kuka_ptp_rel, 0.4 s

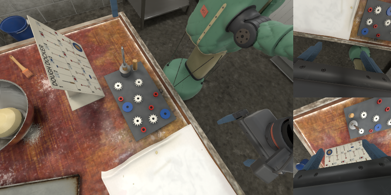R joints 120 27 -94 92 -63 98 -114, 740 -16 391, 0 0 -100, 0 100 0, 110. L joints -2 116 17 102 118 -97 18, 604 605 380, 0 0 -100, 0 -100 0, 110. Torso joints 515. Camera 858 502 737, -22 -29 -93, -90 43 8

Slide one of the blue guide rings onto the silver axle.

R: PTP_REL {A1 -0.25, A2 -1.17, A3 -0.50, A4 -1.74, A5 1.77, A6 0.10, A7 5.51}
L: PTP_REL {A1 -0.10, A2 0.02, A3 0.02, A4 -0.05, A5 0.07, A6 0.02, A7 -0.03}
